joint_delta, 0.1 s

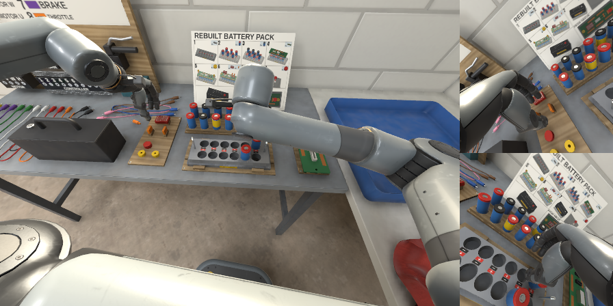R joints 67 37 -62 118 42 -95 80, 533 40 121, -1 -1 -100, 100 9 -1, 37, tips 17 19 123, 26 73 125, 6 74 125, -13 40 66. L joints 57 109 -53 115 -92 55 -144, 514 325 163, 0 0 -100, -100 -9 0, 38, tips 17 -19 124, 26 -73 125, 6 -74 124, -13 -41 67. Torso joints 547. Base. Head 9 52. Camera 125 12 496, 61 10 -78, 16 -99 0

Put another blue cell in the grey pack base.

R533449494376501548456499t500500500i500500500m500500500r500500500 L500500500500501500500501t500500500i500500500m500500500r500500500 B500500500
